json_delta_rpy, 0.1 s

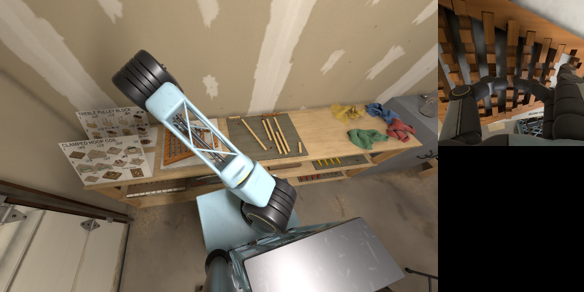R 679 225 72, -4 -18 -98, -14 -97 19, 9, tips 0 -18 158, 30 104 173, 0 14 160, -30 95 176. Base. Head -16 57. Camera 7 184 930, 52 -15 -84, -27 -96 0

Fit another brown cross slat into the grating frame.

{"arm": {"position": {"x": 0.1, "y": 1.0, "z": -1.1}, "grip": 0.00}}
